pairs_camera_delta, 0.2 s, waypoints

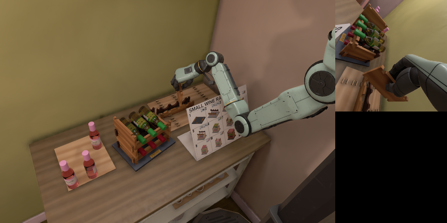R 69 -135 1237, -16 41 90, -98 2 -18, 6, tips 19 44 149, 31 69 150, 9 69 150, -14 52 68. Base. Camera 1012, 6 -71 -70

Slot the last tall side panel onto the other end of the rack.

position x=-26 y=+19 z=-39 rotation rx=-0.2 ry=-6.4 rz=-6.3 grip=-6 thumb thumb_x=+3 thumb_y=+26 thumb_z=-10 index index_x=-2 index_y=-12 index_z=-4 middle middle_x=-1 middle_y=-13 middle_z=-6 ring ring_x=+0 ring_y=+0 ring_z=+0 | base forward=+0 left=+0 turn_left=+0.0
